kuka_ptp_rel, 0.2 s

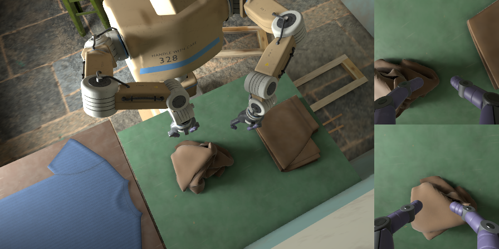R joints 125 14 -112 105 -64 28 99, 368 -122 201, 0 6 -100, 12 99 6, 41, tips 0 -30 146, 0 28 147. L joints 117 3 -114 75 -70 31 44, 448 99 188, 1 -7 -100, 47 88 -6, 41, tips 0 30 146, 0 -28 146. Torso joints 487. Base. Camera 635 -254 1159, -29 15 -94, 44 90 1

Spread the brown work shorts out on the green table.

R: PTP_REL {A1 -1.29, A2 1.92, A3 -1.01, A4 0.51, A5 0.53, A6 -1.63, A7 -0.49}
R: GRIP(42.7)
L: PTP_REL {A1 -1.78, A2 -0.39, A3 2.30, A4 0.06, A5 -1.05, A6 -1.86, A7 7.97}
L: GRIP(42.0)
